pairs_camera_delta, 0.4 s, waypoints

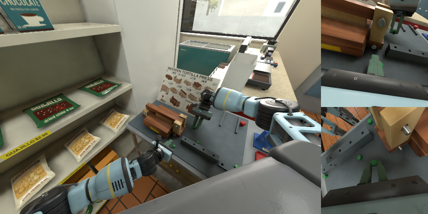R 222 126 679, -34 93 17, -60 -35 72, 17. L 57 201 618, 54 -16 82, 81 38 -46, 0. Base. Head -17 41. Camera 1421, 0 -75 -66

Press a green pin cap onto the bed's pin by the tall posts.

R: position x=-42 y=-35 z=+36 rotation rx=+15.8 ry=-25.8 rz=+10.0 grip=-16 | L: position x=+15 y=-9 z=+16 rotation rx=+0.6 ry=+0.1 rz=+0.0 | base forward=+0 left=+0 turn_left=+0.0
